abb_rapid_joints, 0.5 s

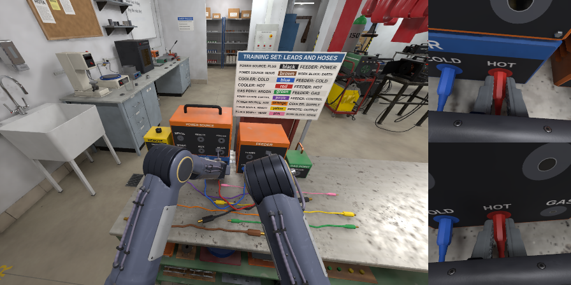R joints -37 62 -54 91 -72 -17 93, 677 -176 53, 71 0 -71, 0 -100 0, 15. L joints -27 58 -14 84 -89 19 97, 678 40 52, 71 0 -70, -1 -100 -1, 15. Torso joints 510. Base. Camera 63 8 689, 80 8 -59, 10 -100 0
T_ROB_R: MoveAbsJ [-36.8,62.2,-54.2,91.1,-72.3,-16.7,92.6], vmax, fine, tool0;
T_ROB_R: g_MoveTo 15.3;
T_ROB_L: MoveAbsJ [-27.5,57.6,-13.9,84.0,-88.7,19.2,96.7], vmax, fine, tool0;
T_ROB_L: g_MoveTo 15.4;
Set_torso [509.8];
Set_base [0.0,0.0,0.0];

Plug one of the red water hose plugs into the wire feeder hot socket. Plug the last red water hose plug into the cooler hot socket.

T_ROB_R: MoveAbsJ [-36.8,62.1,-54.2,91.3,-72.4,-16.7,92.7], vmax, fine, tool0;
T_ROB_R: g_MoveTo 29.3;
T_ROB_L: MoveAbsJ [-27.5,57.5,-13.8,84.2,-88.6,19.3,96.7], vmax, fine, tool0;
T_ROB_L: g_MoveTo 29.3;
Set_base [-0.6,0.0,0.0];
